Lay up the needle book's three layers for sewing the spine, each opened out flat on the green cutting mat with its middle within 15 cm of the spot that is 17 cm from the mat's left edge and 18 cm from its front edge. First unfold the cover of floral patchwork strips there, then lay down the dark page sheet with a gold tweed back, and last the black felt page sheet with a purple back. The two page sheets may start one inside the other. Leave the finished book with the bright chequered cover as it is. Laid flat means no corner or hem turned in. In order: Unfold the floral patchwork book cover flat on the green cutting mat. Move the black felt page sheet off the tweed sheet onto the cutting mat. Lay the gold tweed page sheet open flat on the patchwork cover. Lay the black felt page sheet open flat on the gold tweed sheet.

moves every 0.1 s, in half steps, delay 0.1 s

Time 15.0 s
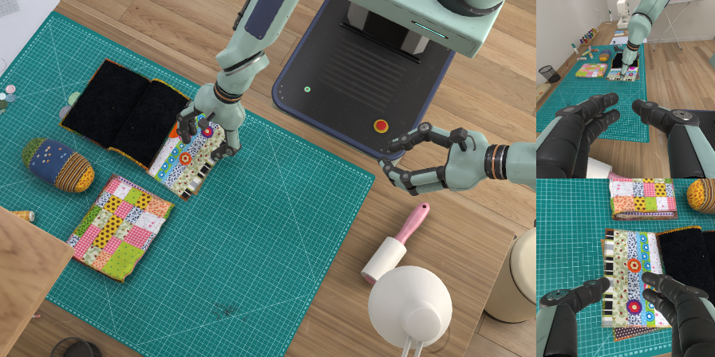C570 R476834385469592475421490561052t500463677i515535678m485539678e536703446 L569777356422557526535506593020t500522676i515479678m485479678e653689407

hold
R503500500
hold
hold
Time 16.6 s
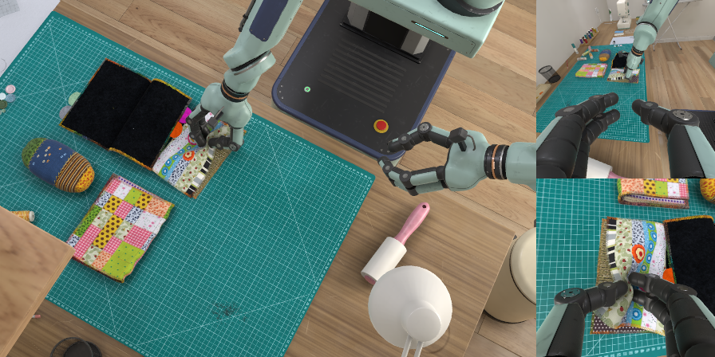C570 R479840389468591474418488556000t500493667i515512672m485515672e535705445 L569777356422557526535506593020t500522676i515479678m485479678e653689407

R509504495t500500503i500497501m500495501
R506506495500500500500t500498503i500498501m500496501
Rt500496503i500500501m500498501
R505506496t500495504i500502502m500499502
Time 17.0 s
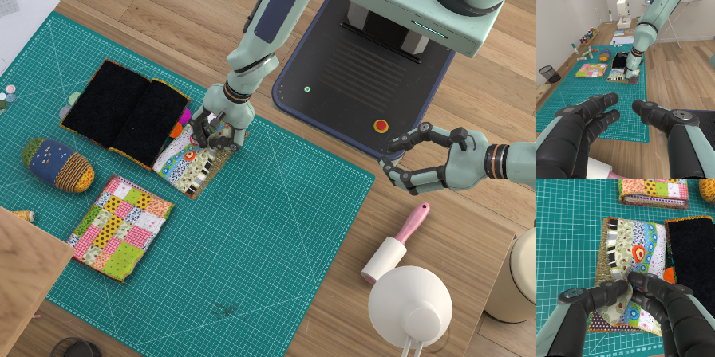C570 R480840389467591475419486556000t500492671i515512675m485514675e538705444 L569777356422557526535506593020t500522676i515479678m485479678e653689407

Rt500495503m500499502
Rt500495503i500503502m500500502
hold
Rt500497501
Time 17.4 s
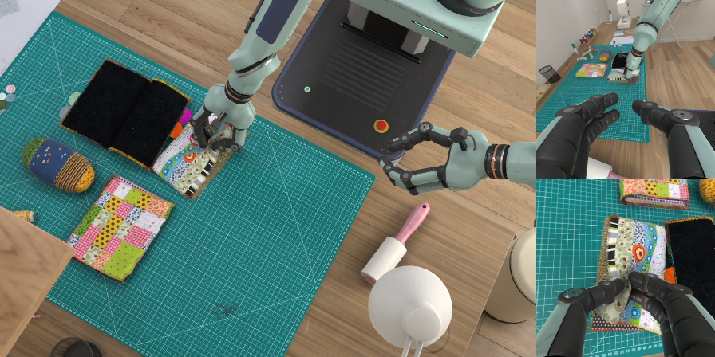C570 R480840388467591476419486556006t500487674i515514676m485516676e539705444 L569777356422557526535506593020t500522676i515479678m485479678e653689407

Rt500498501m500500501
Rt500504499i500496499m500495500 L504504502500496500500t500497501i500504500m500504500
R502508496t500514494i500489496m500488497 L514512507502490499500t500496501i500506500m500506500
R503506497t500523488i500481492m500480493 L527520511502482499500t500495500
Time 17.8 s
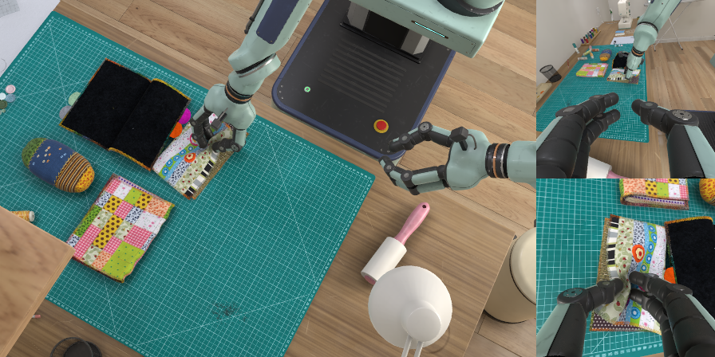C570 R480840388467591476419486556005t500487675i515513677m485515676e539705444 L570778356422557524533506594017t500520677i515481678m485481678e653689407

R505506496t500522488i500482492m500479492 L540528516503474500500t500494500i500506500m500506500
R505504496m500481492 L551532520503468500500t500494500i500506500m500506500
R507502496 L556536523503466500500t500494500i500506500m500506500
Ri500483492m500482492 L556536523502466499500t500494500i500506500m500506500
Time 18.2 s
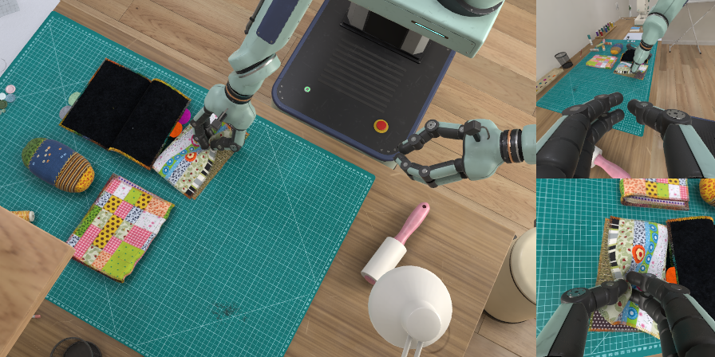C570 R480840388467591476419486556000t500492673i515510676m485511676e539705444 L579784360418557510514504599003t500514677i515488679m485488679e659685413

R506500498 L555536525502466499500t500496498i500504498m500504498
R505492496500500500500 L555536525504466499500t500487494i500510495m500510495
R505478496 L555538525504466499500t500478489i500517492m500517492
R505464496t500515493i500486495m500486495 L552534522503468500500t500474485i500521490m500521490
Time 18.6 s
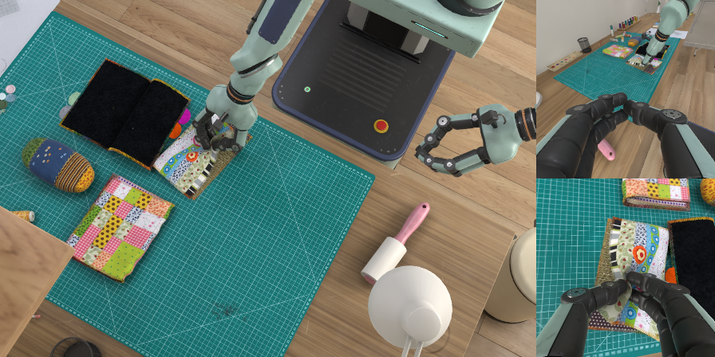C570 R481839387467591476419486556000t500492673i515510676m485510676e540705445 L590791364418557490489502599000t500506675i515494676m485494676e665682421

R506458498499500498500t500510496i500491497m500490497 L546530521502470499500t500481489i500516493m500516493
R515452493496500495500t500505498i500494498m500494498 L537526516502476499500t500487493i500510495m500510495
R525440489494500492500t500506498m500493498 L526518512502482499500t500493496i500505498m500505498
R534430485492500491500t500507497 L516510507502490499500t500499499i500501500m500501500
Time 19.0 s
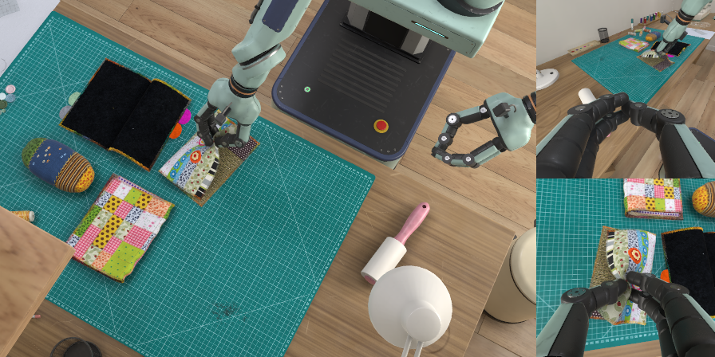C570 R484829386469591474418489557000t500491674i515510676m485510677e542700449 L599797367422557475470500595000t500505674i515496676m485496676e669681426

R538426483493500488500 Lt500503501i500498501m500498501
R536434483494500490500i500493498 Li500498501m500498501
R525450487495500491500t500509496i500492497m500491496
R516470491498500494500t500512495i500490496m500489496
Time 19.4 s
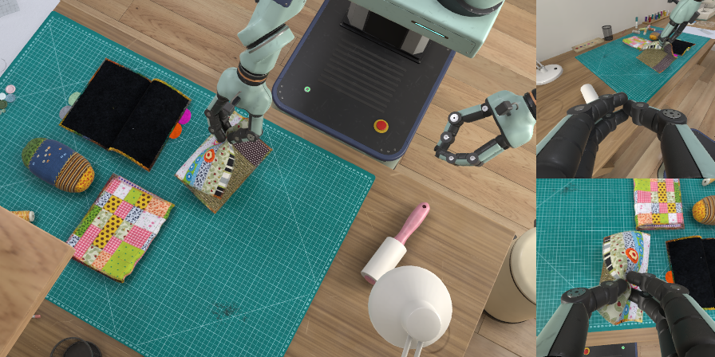C570 R491815383476592469418498557000t500491674i515510677m485510677e543691458 L601798368423558473467500594000t500507675i515494677m485494677e670680427

R506486498t500508497i500493497m500492497
hold
hold
hold
R514488491
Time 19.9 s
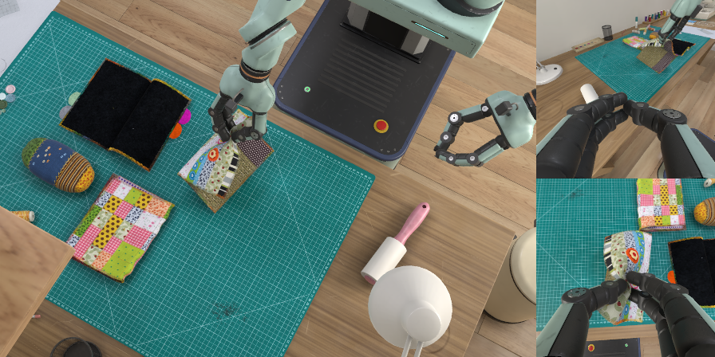C570 R493812382477592468418500557000t500491674i515510677m485510677e543689461 L601798368423558473467500594000t500507675i515494677m485494677e670680427

R533474483498498501500 Lt500499500
R553460473497498503500e540490513 Li500501500m500501500
R565452469497498503500e551490517
R570446462496496501500e559494518
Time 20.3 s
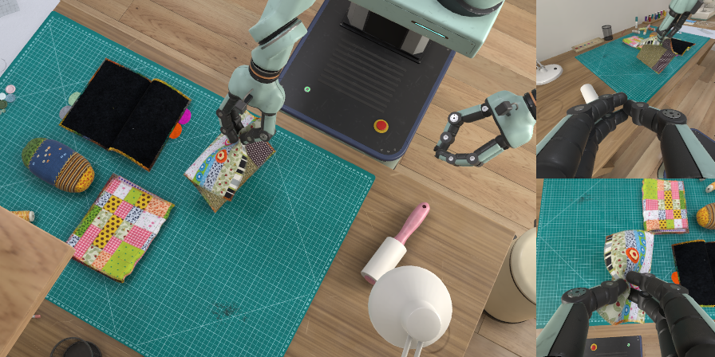C570 R499807379477592467417500556000t500491674i515510677m485510677e548687462 L601798368423558473467500594000t500507675i515494678m485494678e670680427

R573444462497496503500e563498515
R577448461497496503500 L500500500
R579452460495498504500
R582462457497498503500
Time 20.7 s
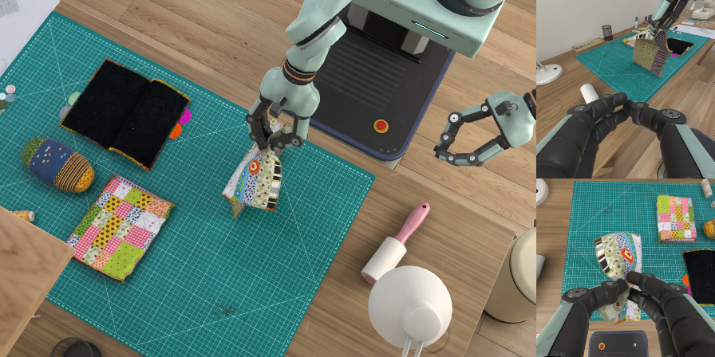C570 R514796371477590464416500554000t500491674i515510677m485510677e560686466 L601798368423558473467500594000t500507676i515494678m485494678e670680427

R585468455497498503500
R586478454
R588488455497498500500
R589498454497498500500
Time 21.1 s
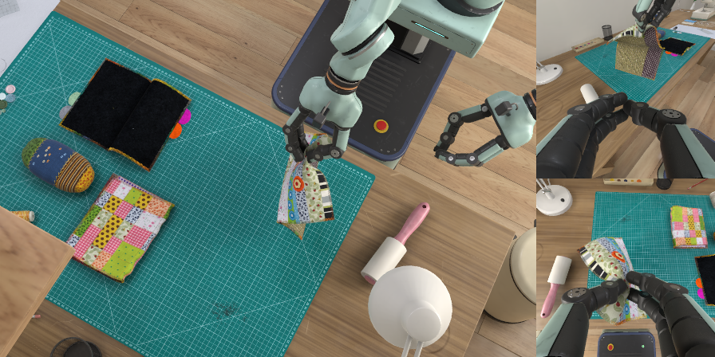C570 R532789362476589462415499553000t500491674i515510677m485510677e573690465 L601798368423558473467500594000t500507676i515494678m485494678e670680427

R589502454
R583506456498500501500
R576506460
R558504470
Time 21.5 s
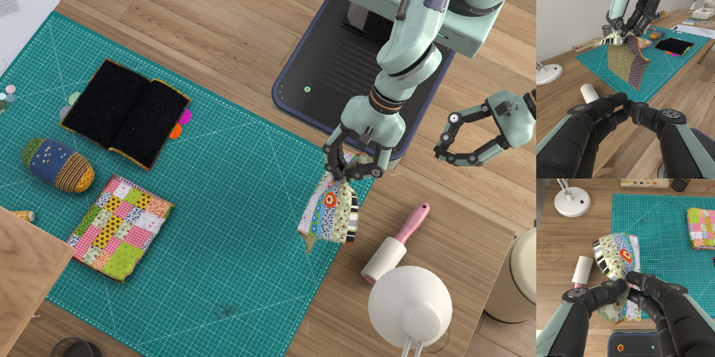C570 R550789352475589461415499553000t500491674i515510677m485510677e583698462 L601798368423558473467500594000t500507676i515494678m485494678e670680427

R539502481
R518502490
hold
hold
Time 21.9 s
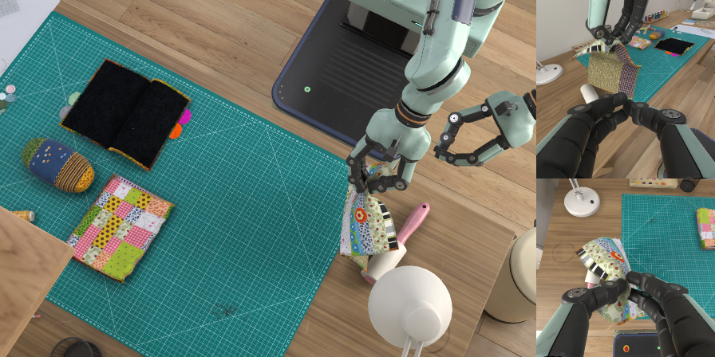C570 R559790347475589461415499553000t500491674i515510677m485510677e588704459 L601798368423558473467500594000t500507676i515494678m485494678e670680427

hold
hold
hold
hold
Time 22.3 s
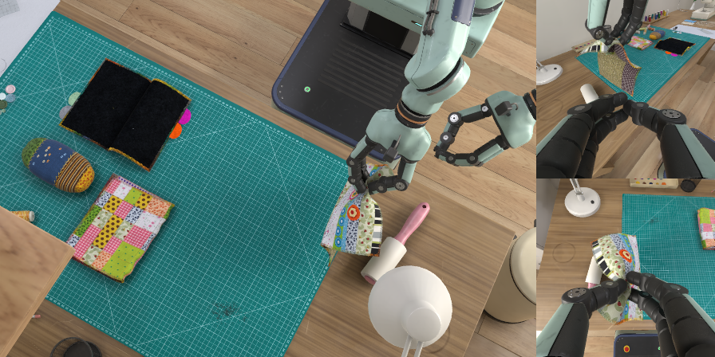C570 R559790347475588460415500552000t500491674i515510677m485510677e587703459 L601798368423558473467500594000t500507676i515494678m485494678e670680427

hold
hold
hold
hold
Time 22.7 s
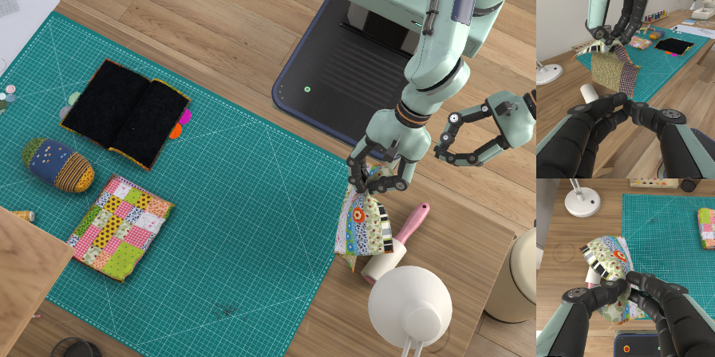C570 R559790347475588460415500552000t500491674i515510677m485510677e587703459 L601798368423558473467500594000t500507676i515494678m485494678e670680427

hold
hold
hold
hold
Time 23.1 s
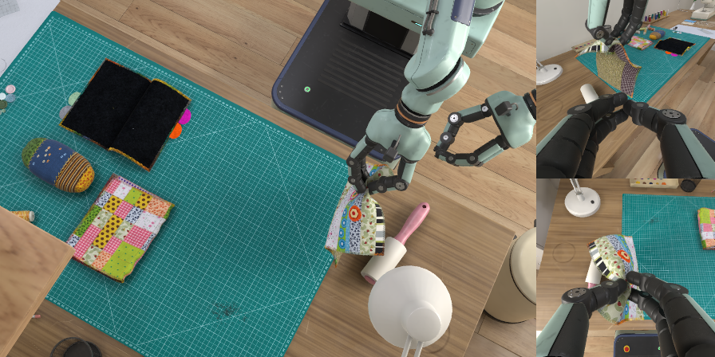C570 R559790347475588460415500552000t500491674i515510677m485510677e587703459 L601798368423558473467500594000t500507676i515494678m485494678e670680427

hold
hold
hold
hold
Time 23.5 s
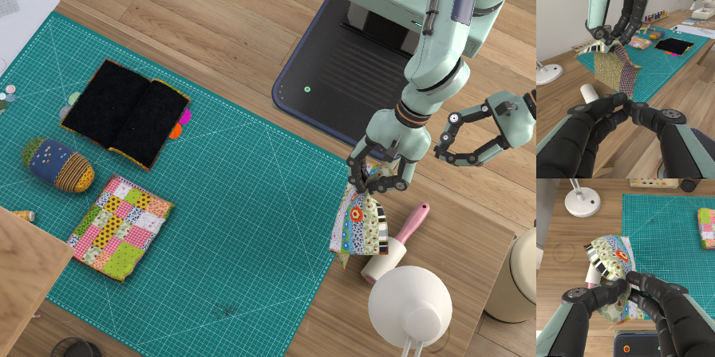C570 R559790347475588460415500552000t500491674i515510677m485510677e587703459 L601798368423558473467500594000t500507676i515494678m485494678e670680427

hold
hold
hold
hold
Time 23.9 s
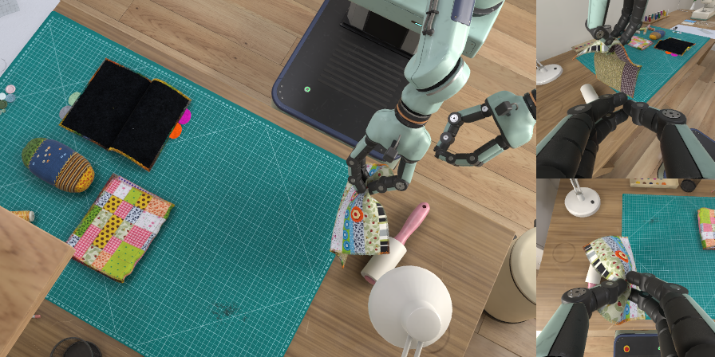C570 R559790347475588460415500552000t500491674i515510677m485510677e587703459 L601798368423558473467500594000t500507676i515494678m485494678e670680427

hold
hold
hold
hold
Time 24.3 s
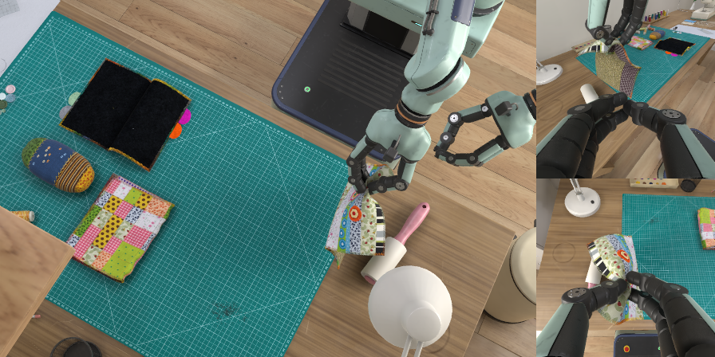C570 R559790347475588460415500552000t500491674i515510677m485510677e587703459 L601798368423558473467500594000t500507676i515494678m485494678e670680427

hold
hold
hold
hold
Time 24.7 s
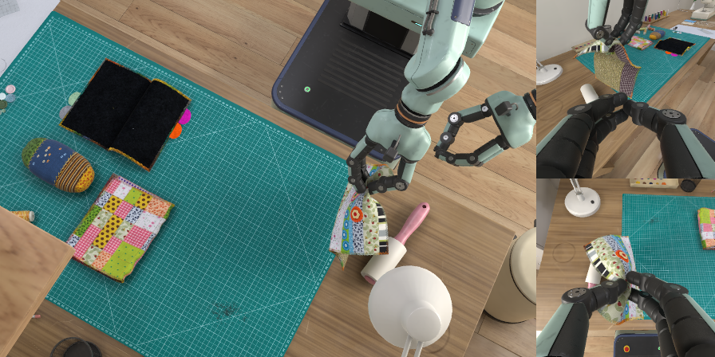C570 R559790347475588460415500552000t500491674i515510677m485510677e587703459 L601798368423558473467500594000t500507676i515494678m485494678e670680427

hold
hold
hold
hold
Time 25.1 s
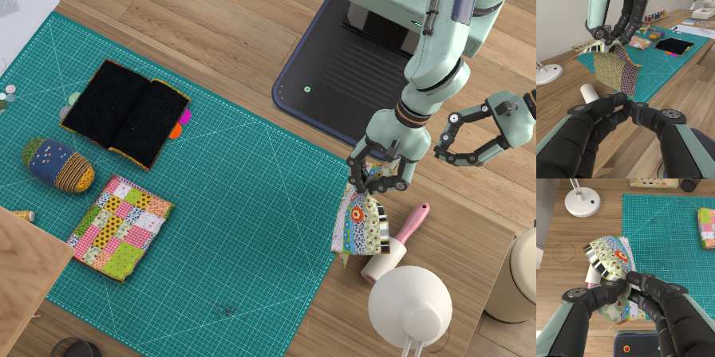C570 R559790347475588460415500552000t500491674i515510677m485510677e587703459 L601798368423558473467500594000t500507676i515494678m485494678e670680427

hold
hold
hold
hold
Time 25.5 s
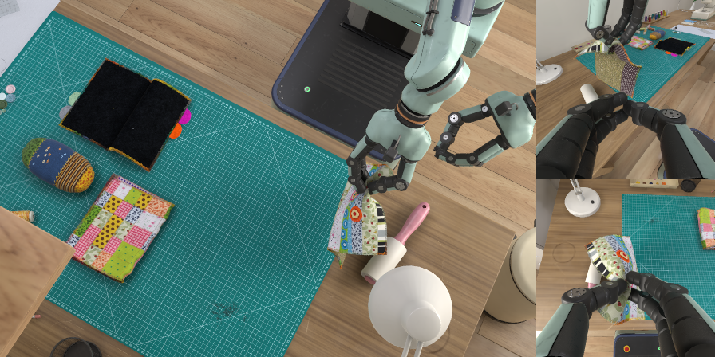C570 R559790347475588460415500552000t500491674i515510677m485510677e587703459 L601798368423558473467500594000t500507676i515494678m485494678e670680427

hold
hold
hold
hold
hold
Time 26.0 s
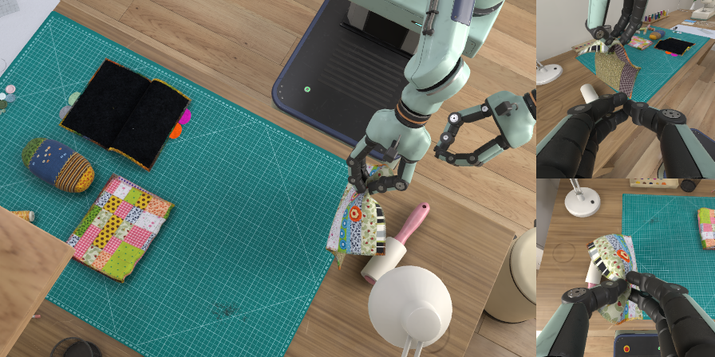C570 R559790347475588460415500552000t500491674i515510677m485510677e587703459 L601798368423558473467500594000t500507676i515494678m485494678e670680427

hold
hold
hold
hold
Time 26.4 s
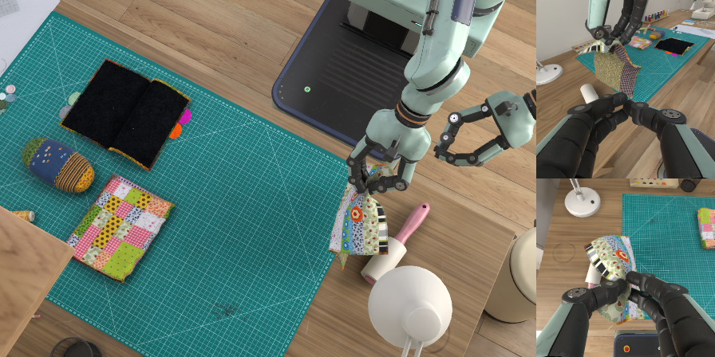C570 R559790347475588460415500552000t500491674i515510677m485510677e587703459 L601798368423558473467500594000t500507676i515494678m485494678e670680427

hold
hold
hold
hold
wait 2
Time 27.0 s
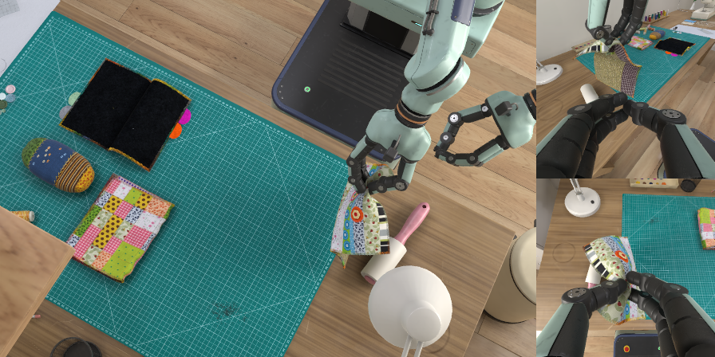C570 R559790347475588460415500552000t500491674i515510677m485510677e587703459 L601798368423558473467500594000t500507676i515494678m485494678e670680427

hold
R498502501
R490514501499508498500
R480530498497516497500
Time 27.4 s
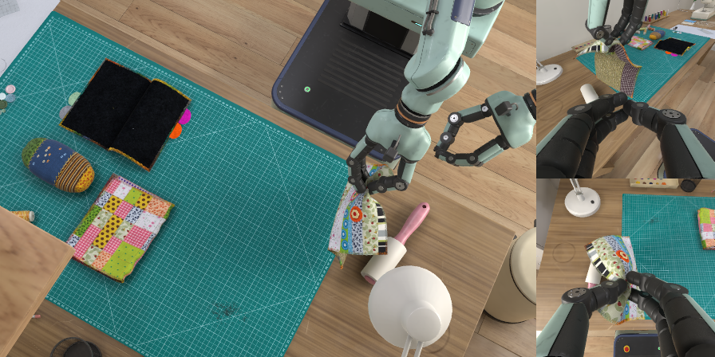C570 R559790347475588460415500552000t500491674i515510677m485510677e587703459 L601798368423558473467500594000t500507676i515494678m485494678e670680427

R470546499496522493500
R463556502495524491500
R455562512494518490500
R453560519493510488500 L497502497
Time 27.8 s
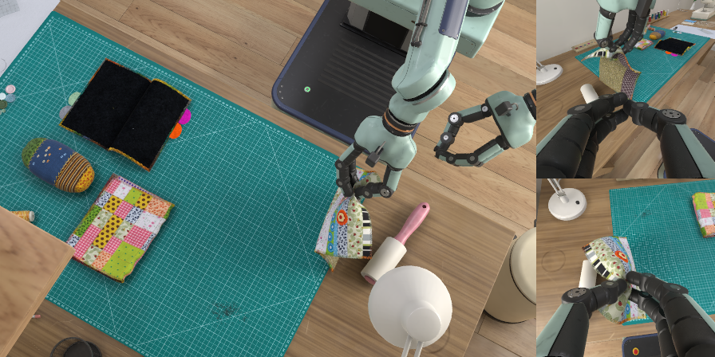C570 R553799347474589462423504564000t500491674i515510677m485510677e588707456 L601798368423558473467500594000t500507676i515494678m485494678e670680427

R450554524493504485500t500510495i500491496m500491496 L486510483
R448550528493500485500t500513494i500489495m500488495 L472522463500504497500
R445546528493496485500t500515492i500487494m500486494 L455536444500506494500
R446540529493494485500t500518491i500485493m500484493 L440544435502508493500
